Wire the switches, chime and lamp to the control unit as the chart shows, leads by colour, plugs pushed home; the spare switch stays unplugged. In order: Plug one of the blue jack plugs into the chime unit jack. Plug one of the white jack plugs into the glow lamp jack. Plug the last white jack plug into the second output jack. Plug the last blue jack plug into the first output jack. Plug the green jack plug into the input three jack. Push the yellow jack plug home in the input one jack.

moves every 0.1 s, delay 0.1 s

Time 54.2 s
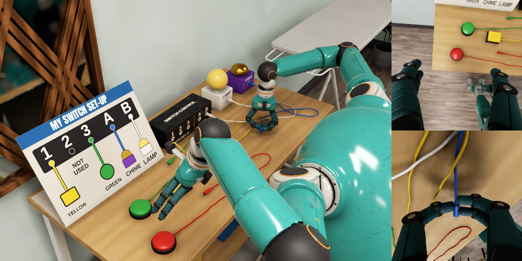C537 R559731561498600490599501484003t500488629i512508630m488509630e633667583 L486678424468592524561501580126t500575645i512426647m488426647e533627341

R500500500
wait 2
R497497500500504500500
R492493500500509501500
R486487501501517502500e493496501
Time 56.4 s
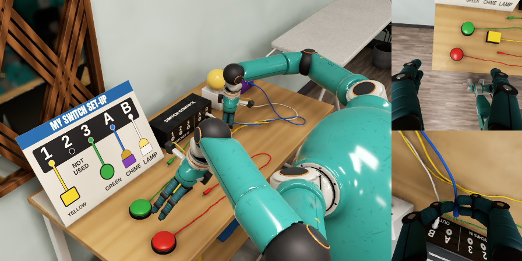C537 R527725562499598518474518405003t500488629i512508630m488509631e597672579 L486678425468592524561501580126t500575645i512426647m488426647e533627341

R481505504502516500500
R479508507501511500500
R478509509501507500500
R481509509501505500500
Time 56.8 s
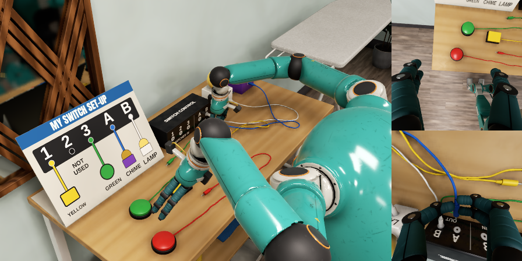C537 R519727564504598521450520416003t500488629i512508630m488509631e587674575 L486678425468592524561501580126t500575645i512426647m488426647e533627341

R485507507501504500500
R491504504
hold
hold
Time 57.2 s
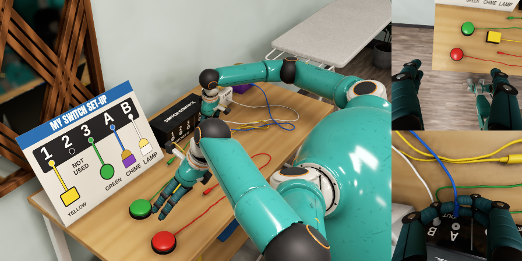C537 R512730567506597521445521419003t500488629i512508630m488509631e581676571 L486678425468592524561501580126t500575645i512426647m488426647e533627341

hold
R500500501
R498500502
R497500503
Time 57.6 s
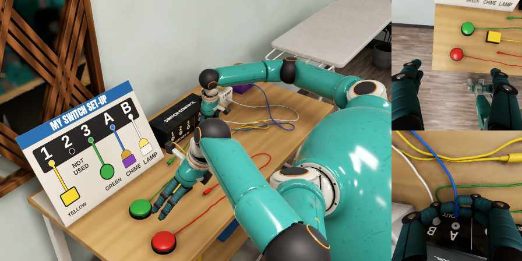C537 R512730567506597522446521419003t500488629i512508630m488509631e582676571 L486678425468592524561501580126t500575645i512426647m488426647e533627341

R497500502500501500500
R497500503
R497500503
R497500503
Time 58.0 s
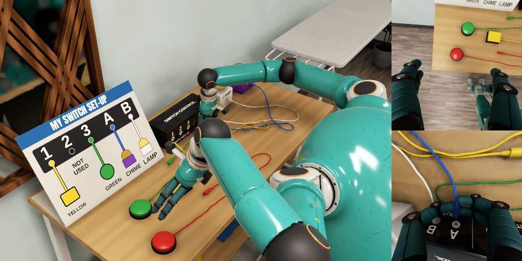C537 R511730569506598521445521419003t500488629i512508630m488509631e580676570 L486678425468592524561501580126t500575645i512426647m488426647e533627341

R496500503
R496500503
R496500503
R496500503
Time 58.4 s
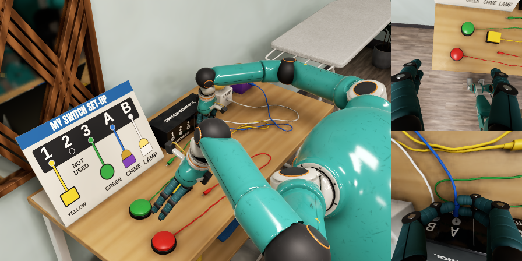C537 R509730570506598521445521419003t500488629i512508630m488509631e579675570 L486678425468592524561501580126t500575645i512426647m488426647e533627341

R496500503
R496500504
R496500504
R495500504
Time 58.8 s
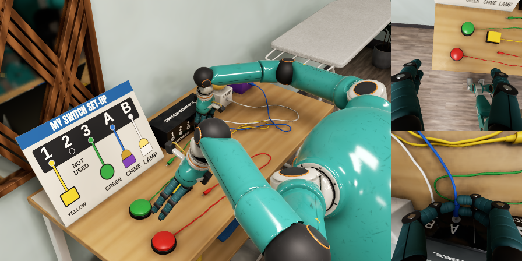C537 R508730571506598521445521419003t500488629i512508630m488509631e578675569 L486678424468592524561501580126t500575645i512426647m488426647e533627341

R494500505
R494500505
R493500505
R492500506
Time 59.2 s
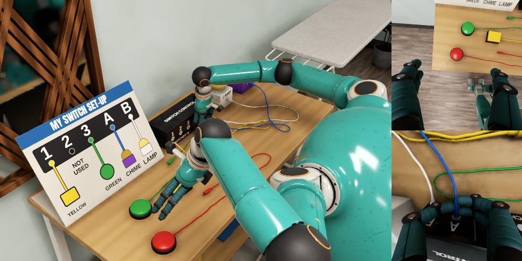C537 R506730572506598521445521419003t500488629i512508630m488509631e577675568 L487678424468592524561501580126t500575645i512426647m488426647e533627341

R492500508
R493500507
R491500508
R490500509
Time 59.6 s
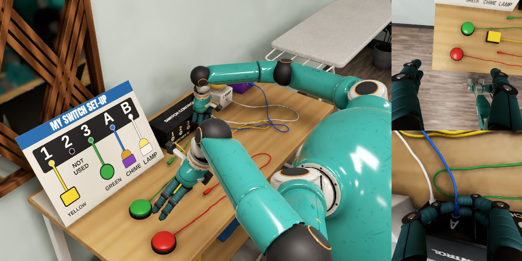C537 R505730573506598521445521419003t500488629i512508630m488509631e575675567 L487678424468592524561501580126t500575645i512426647m488426647e533627341

R498502501500500500500
R500501501
hold
hold
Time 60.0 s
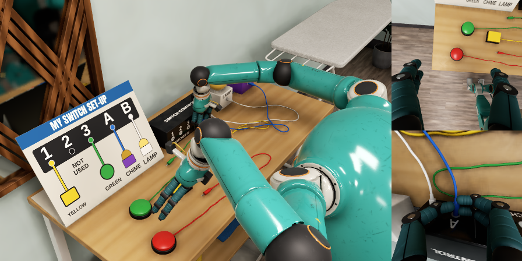C537 R505730573507597521445521419003t500488629i512508630m488509631e575675567 L486678425468592524561501580126t500575645i512426647m488426647e533627341

hold
hold
R499500501501500501500
R500500501t500512492i500491495m500490494
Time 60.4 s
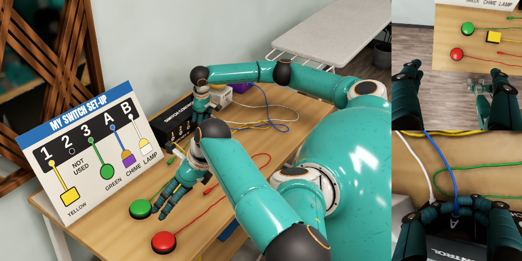C537 R505730573507597521445521419003t500488629i512508630m488509631e575675567 L486678424468592524561501580126t500575645i512426647m488426647e533627341

R500500500t500503496i500501498m500499497
R501499500t500493501i500510501m500509500
R502494497t500491502i500512501m500511500
R503487493499500500500t500490502i500511501m500511500
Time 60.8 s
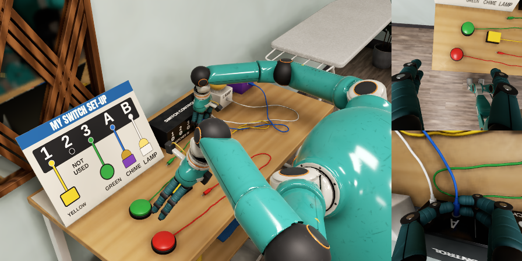C537 R505730573506597522445522420011t500485629i512513630m488513630e576675568 L486678425468592524561501580126t500575645i512426647m488426647e533627341

R503482488499497500500t500495500i500505501m500505501
R503481484499491500500t500499499m500501500
R500486480498483501500
R496492477497475501500
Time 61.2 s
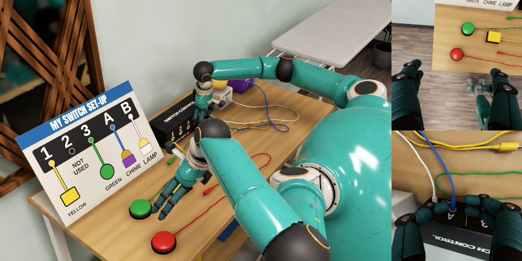C537 R507722567503598521452520414025t500478630i512520631m488520631e577672569 L486678424468592524561500580126t500575645i512426647m488426647e533627341

R492496474497472501500
R489496473497471501500
R487497474496471501500
R486498476496471500500
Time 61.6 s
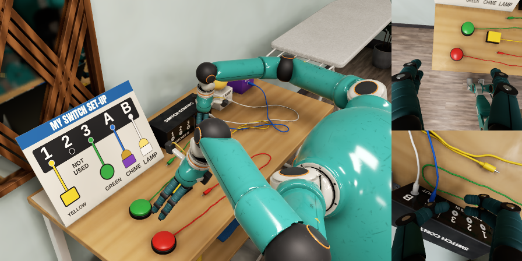C537 R503720556494598516491516402024t500479630i512520631m488520630e577672569 L486678425468592524561501580126t500575645i512426647m488426647e533627341

R485500477497471499500
R483500476497471499500
R483500476496471499500e486497489
R483500477496471499500
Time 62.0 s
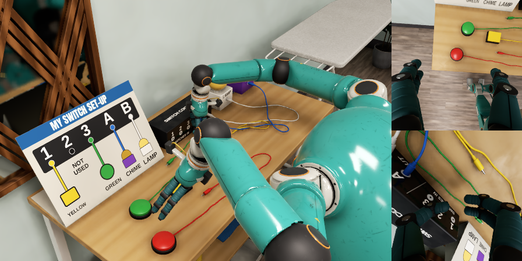C537 R496720545490599507534510407024t500479630i512520631m488520630e573672565 L486678425468592524561501580126t500575645i512426647m488426647e533627341

R483500478496471500500
R483501478497470500500
R484501480497470500500
R484502481497471499500
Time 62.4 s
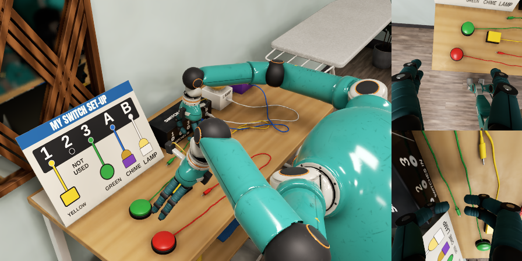C537 R489720535490600498571505430024t500479630i512520631m488520630e566672559 L486678425468592524561501580126t500575645i512426647m488426647e533627341

R478506477497473499500
R473510474498476499500
R476511479499481498500
R484508488500487499500
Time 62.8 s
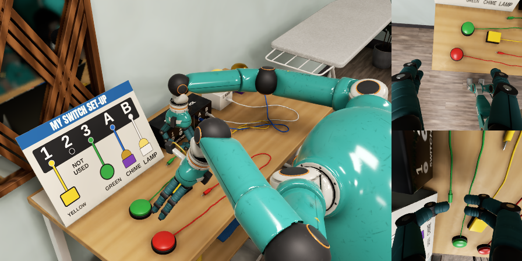C537 R479723525495599491592501462024t500479630i512520631m488520630e557672547 L486678425468592524561501580126t500575645i512426647m488426647e533627341

R493504495500494500500
hold
hold
hold
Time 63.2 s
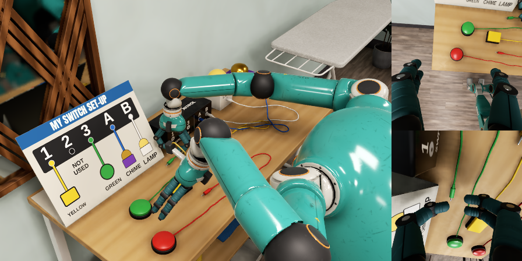C537 R477725523497599490595500469024t500479630i512520631m488520630e552672540 L486678425468592524561501580126t500575645i512426647m488426647e533627341

R499502500500502500500
R499503501500505500500
R500506500500510500500
R500508501500514500500
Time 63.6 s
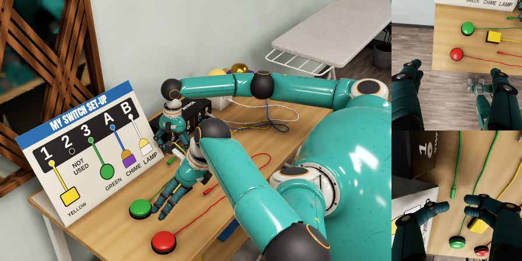C537 R476726523496599491593500464024t500479630i512520631m488520630e552672540 L486678425468592524561501580126t500575645i512426647m488426647e533627341

R499509501500516500500
R499509501500516500500
R499509500501517500500
R499509501501517500500e501502502
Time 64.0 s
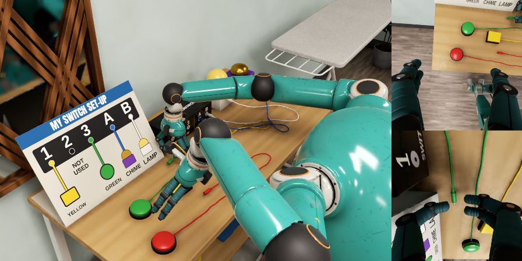C537 R476730523494599492582500443024t500479630i512520631m488520630e553675541 L486678425468592524561501580126t500575645i512426647m488426647e533627341

R499510501500517500500
R500509501500516500500
R500508500500514500500
R500507501500512500500
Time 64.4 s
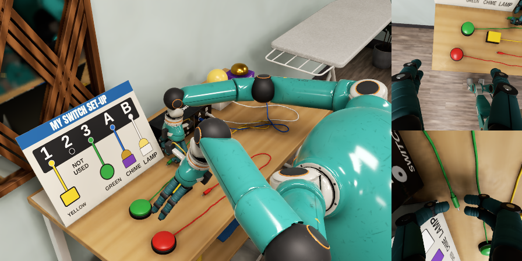C537 R476734524492600494566501425024t500479630i512520631m488520630e553676541 L486678425468592524561501580126t500575645i512426647m488426647e533628341

R500508500500507500500
R499509500t500505500i500495500m500496500
R499510500t500506500m500495500
R500509500500500500500i500494499m500495500
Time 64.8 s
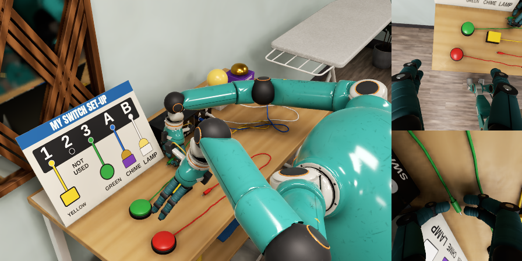C537 R475738524492600495559501419018t500482630i512517631m488517630e554679541 L486678425468592524561501580126t500575645i512426647m488426647e533628341

R500505500t500503500i500494500m500495500
R500502501t500498500i500495500m500495500
R499502502i500496501m500498500
Ri500496501m500501500
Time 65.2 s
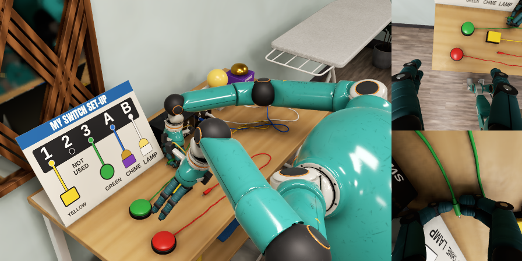C537 R475739524492600495559501419012t500483629i512511630m488513631e553679540 L486678424468592524561501580126t500575645i512426647m488426647e533628341

Ri500496501
Ri500496501
Ri500496501
Rt500505499i500499500m500497499
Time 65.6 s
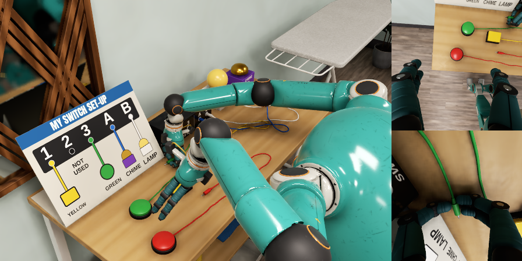C537 R475739524492600495559501419011t500482629i512506630m488514631e553679540 L486678424468592524561501580126t500575645i512426647m488426647e533628341

Rt500511495i500495497m500492496
Rt500516491i500491494m500488493
R500501501i500490493m500488493
Rt500514492i500489494m500488494
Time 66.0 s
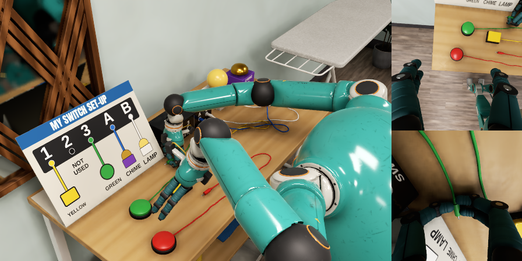C537 R475739524492600495559501419004t500487628i512506629m488511629e553679540 L486678424468592524561501580126t500575645i512426647m488426647e533628341

hold
R503501499t500512493i500490495m500489495
R506501497500501500500t500513492i500489494
Rt500509495i500494496m500492496
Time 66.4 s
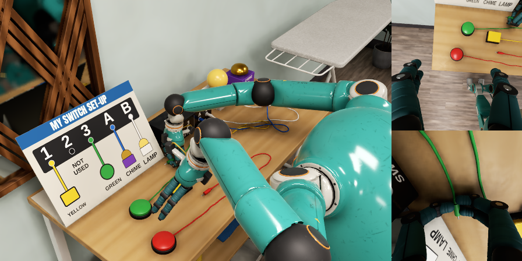C537 R476739524492600495559501419004t500488628i512506629m488511630e554679541 L486678424468592524561501580126t500575645i512426647m488426647e533628341

R502501499t500502499i500502500m500499499
Rt500497501i500508501m500503500
Ri500508501m500504500
Rt500497501i500508501
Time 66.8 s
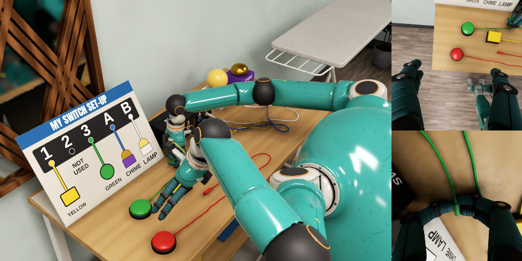C537 R477739524492600495558501419008t500486628i512510629m488513630e554680542 L486678424468592524561501580126t500575645i512426647m488426647e533628341

Rt500500501i500498501m500496500
Ri500497502
hold
Ri500496501m500501500
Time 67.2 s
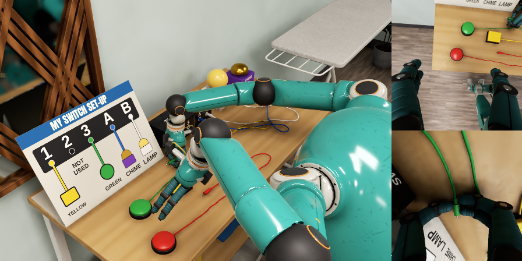C537 R477739523492600495558501419009t500485629i512510630m488511631e554680542 L486678424468592524561501580126t500575645i512426647m488426647e533628341

Ri500496501
Ri500496501
Rt500503499i500499500m500497499
Rt500509495i500495497m500492497
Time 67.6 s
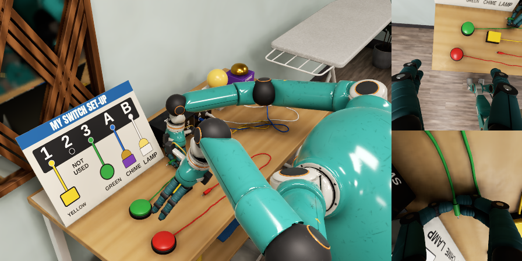C537 R477739523492600495558501419008t500485630i512507630m488513631e554680542 L487678424468592524561501580126t500575645i512426647m488426647e533628341

Rt500514491i500491494m500488494
Rt500516490i500489493m500487493
hold
R500501500
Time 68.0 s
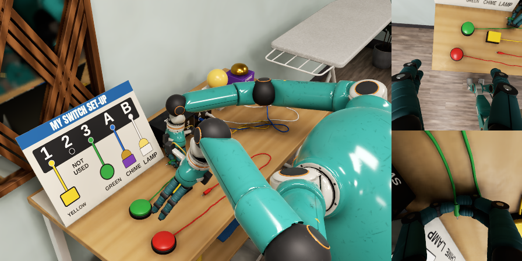C537 R477739523492600495558501419004t500488628i512507629m488510630e554680542 L486678424468592524561501580126t500575645i512426647m488426647e533628341

Ri500488494m500487493
R501497500
R501492499
R502482498
R503477497
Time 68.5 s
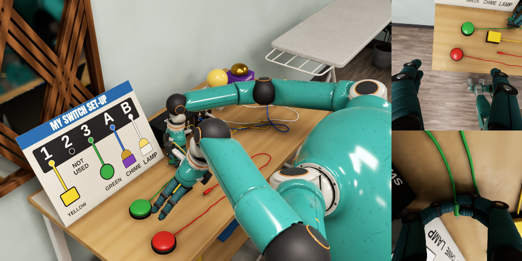C537 R477738523492600495558501419003t500488629i512507630m488510630e555679543 L486678425468592524561501580126t500575645i512426647m488426647e533628341

R502485498
R500495500
hold
hold
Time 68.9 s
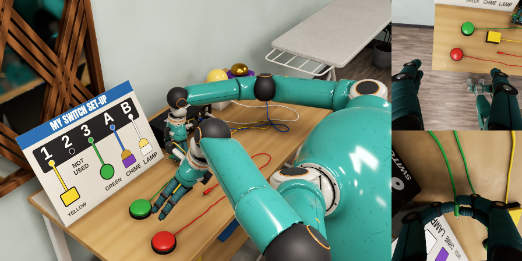C537 R478731523492600495558501419003t500488629i512507630m488510630e555677544 L486678425468592524561501580126t500575645i512426647m488426647e533628341

R507496501500503500500
R516490503500508500500
R528483509500516500500e520495529
R537480513500523499500e527494534
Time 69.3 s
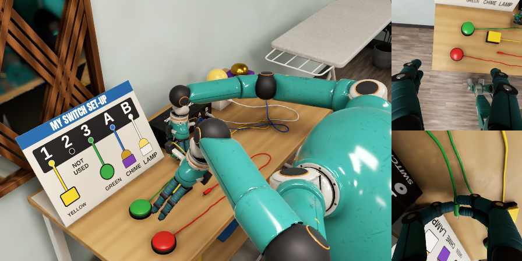C537 R481729523491600496554501416003t500488629i512507630m488510630e557676548 L486678424468592524561500580126t500575645i512426647m488426647e533628341

R532486517499528499500e524496528
R521494518499530499500e518499519
R513500521499531499500e514501513
R511502524499531499500
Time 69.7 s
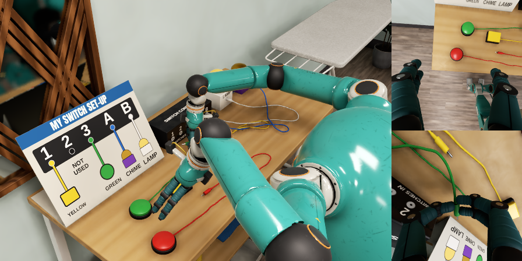C537 R494723530490600499518501402003t500488629i512507630m488510630e567675560 L487678425468592524561500580126t500575645i512426647m488426647e533627341

R511502525499531499500
R511504526500531499500
R509504524500530499500
R508505522500529499500
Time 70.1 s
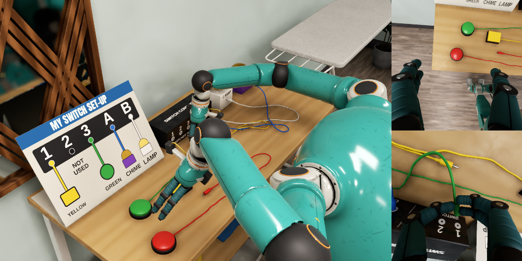C537 R499725542492600503466500406003t500488629i512507630m488510630e574676566 L486678425468592524561500580126t500575645i512426647m488426647e533627341

R506507521500523499500
R504509520500515500500
R502511517500509500500
R500512512500506500500
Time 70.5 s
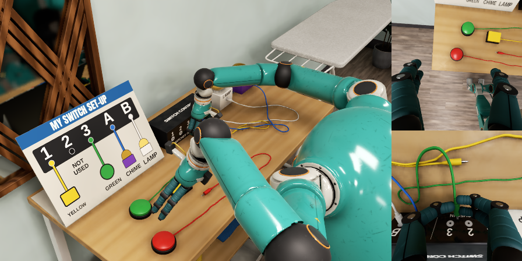C537 R501727550493600505441500419003t500488629i512507630m488510630e576678567 L486678425468592524561500580126t500575645i512426647m488426647e533627341

R499508507
hold
hold
hold
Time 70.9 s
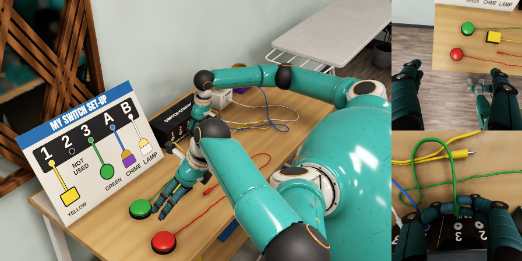C537 R501730554493600505437500423003t500488629i512507630m488510630e577679567 L486678425468592524561501580126t500575645i512426647m488426647e533627341

R499500500
R497500502
R496500503
R497500503500500499500
R497500503
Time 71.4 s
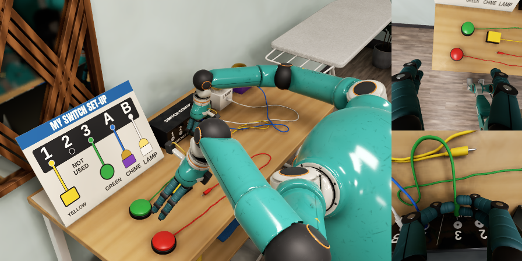C537 R500730555493600505437500422003t500488629i512507630m488510630e576679567 L486678425468592524561501580126t500575645i512426647m488426647e533627341

R497500503
R497500503
R497500503500501500500
R496500503
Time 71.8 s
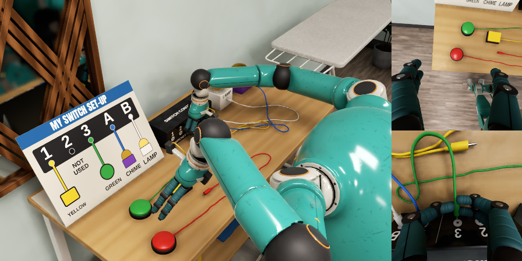C537 R498730556494600505437500422003t500488629i512507630m488510630e575679566 L486678425468592524561501580126t500575645i512426647m488426647e533627341

R496500503
R496500503
R496500503
R495499504
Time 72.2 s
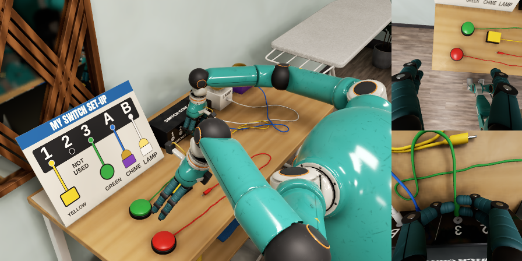C537 R497730557494600505436500423003t500488629i512507630m488510630e574678565 L486678425468592524561501580126t500575645i512426647m488426647e533627341

R495499504
R495500504500500500500
R494500505
R494500505
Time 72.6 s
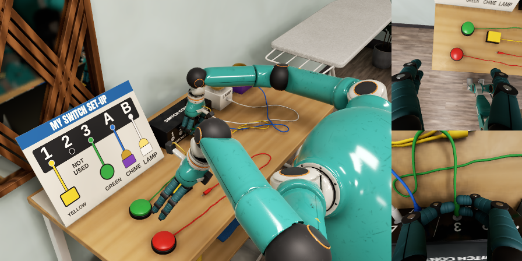C537 R495730558495600504436500423003t500488629i512507630m488510630e572678563 L487678424468592524561501580126t500575645i512426647m488426647e533627341

R494500506
R493500507
R492500508
R492500506
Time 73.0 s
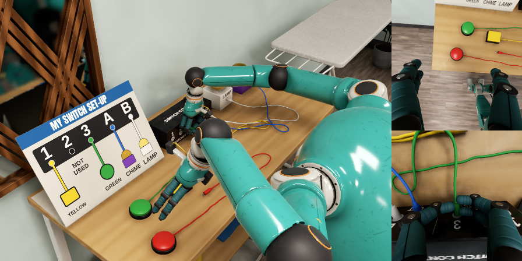C537 R494730559495600504436500423003t500488629i512507630m488510630e571678563 L487678424468592524561501580126t500575645i512426647m488426647e533627341

R491500508
R490500509
R489500510
R499501502500500501500
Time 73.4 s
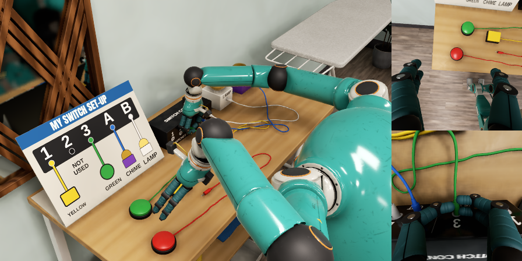C537 R493730559496600504437500423003t500488629i512507630m488510630e570677562 L487678424468592524561501580126t500575645i512426647m488426647e533627341

hold
hold
hold
R497501502
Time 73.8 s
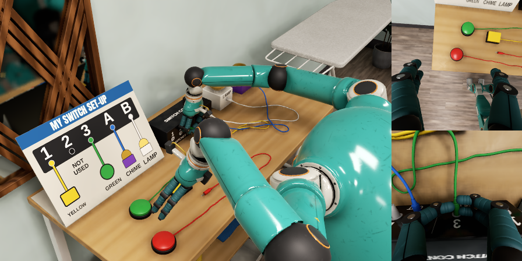C537 R494730559495600504437500422003t500488629i512507630m488510630e571678563 L486678425468592524561501580126t500575645i512426647m488426647e533627341

hold
R498500502t500513492i500489494m500489494
Rt500505497i500499497m500497497
R499500501t500495500i500509500m500507500
Rt500491502i500512500m500510500
